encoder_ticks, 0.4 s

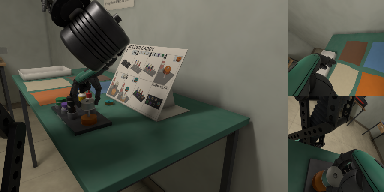R joints -33 39 15 118 77 -91 -98, 209 -290 91, 4 1 -100, -24 97 0, 40, tips 15 19 124, 24 75 126, 7 73 126, -10 43 56, -22 42 51. L joints 61 -17 -18 72 -8 -100 23, 596 -20 424, 0 0 -100, -100 0 0, 96, tips 15 12 123, 21 -106 124, 4 -106 125, -13 -107 122, -28 -104 102. Torso joints 418. Base. Camera -471 -507 334, 95 2 -30, 3 -100 0
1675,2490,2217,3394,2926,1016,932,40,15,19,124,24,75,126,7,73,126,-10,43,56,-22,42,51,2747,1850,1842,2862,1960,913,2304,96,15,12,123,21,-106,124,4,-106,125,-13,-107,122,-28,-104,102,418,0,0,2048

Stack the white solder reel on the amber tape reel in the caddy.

1688,2483,2183,3351,2906,1044,902,25,16,34,121,23,66,124,7,66,124,-10,43,55,-21,41,52,2747,1850,1842,2863,1960,913,2304,96,15,12,123,21,-106,124,4,-106,125,-13,-107,122,-28,-104,102,418,0,0,2048
